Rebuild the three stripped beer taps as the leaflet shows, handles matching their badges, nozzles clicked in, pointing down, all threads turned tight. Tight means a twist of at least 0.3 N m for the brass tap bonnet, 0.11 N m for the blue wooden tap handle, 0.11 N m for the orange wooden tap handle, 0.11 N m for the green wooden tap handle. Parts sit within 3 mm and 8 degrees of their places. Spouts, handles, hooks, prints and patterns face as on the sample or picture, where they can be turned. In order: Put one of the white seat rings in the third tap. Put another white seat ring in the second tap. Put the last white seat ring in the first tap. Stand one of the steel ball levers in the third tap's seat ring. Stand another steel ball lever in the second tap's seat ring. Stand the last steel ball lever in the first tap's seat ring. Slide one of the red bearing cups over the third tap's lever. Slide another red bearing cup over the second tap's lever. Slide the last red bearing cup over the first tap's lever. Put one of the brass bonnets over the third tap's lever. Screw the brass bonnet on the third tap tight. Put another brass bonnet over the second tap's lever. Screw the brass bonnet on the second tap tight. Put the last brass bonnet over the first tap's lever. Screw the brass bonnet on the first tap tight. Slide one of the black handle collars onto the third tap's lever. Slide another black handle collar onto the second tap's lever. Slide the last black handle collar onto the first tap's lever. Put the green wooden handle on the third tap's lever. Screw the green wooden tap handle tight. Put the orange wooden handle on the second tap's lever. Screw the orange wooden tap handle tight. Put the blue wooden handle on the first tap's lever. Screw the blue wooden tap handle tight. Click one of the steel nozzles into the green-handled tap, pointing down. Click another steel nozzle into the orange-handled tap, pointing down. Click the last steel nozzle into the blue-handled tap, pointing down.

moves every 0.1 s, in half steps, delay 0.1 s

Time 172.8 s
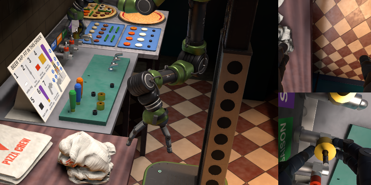C530 R425714780502600501598498519030t500476645i512522647m488522646e520654747 L521721545488598485599510487126t500575645i512426647m488426647e564674623

Rt500506499i500494499m500495499
Rt500499500i500499500m500499500
R504500499500498500500t500498500i500501500m500502500
R502500499499490498500t500497500i500503500m500503500
R501500497504452492500t500497500i500504500m500504500
R499500498506410485500
R499498496511378482500i500504500m500503500
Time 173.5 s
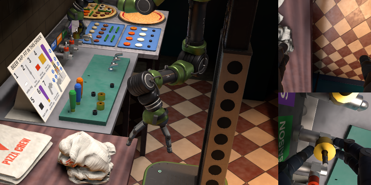C530 R425714780504600503594495533036t500472645i512525647m488525646e516651749 L521721545488598485599510487126t500575645i512426647m488426647e564674623

R499498496513366483500
R500496494515362487500
R504496494516362491500m500501500
R507496496513362496500
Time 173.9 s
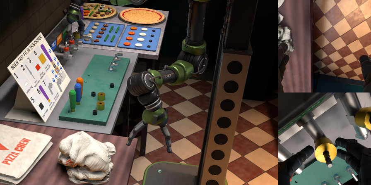C530 R424714780507598516542482589040t500471645i512528647m488527646e505639752 L521721545488598485599510487126t500575645i512426647m488426647e564674623

R508498498508362498500
R506496498502362499500
R506496500500364500500
R509498501500364500500
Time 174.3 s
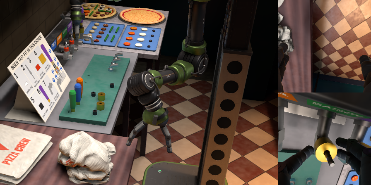C530 R425714780491597521463477590040t500471645i512529647m488528646e500633753 L521721545488598485599510487126t500575645i512426647m488426647e564674623

R507498502500364500500
R507498502499362498500
R505496503499362498500
R505496503500362500500
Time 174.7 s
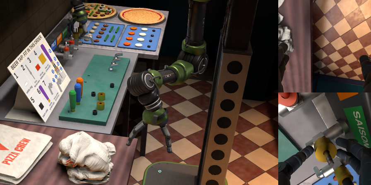C530 R425714781479597508409477535040t500471645i512529647m488528646e498630752 L521721545488598485599510487126t500575645i512426647m488426647e564674623

R505498503500362500500
R503498501500362500500
R501496502502362499500
R501498502502362499500
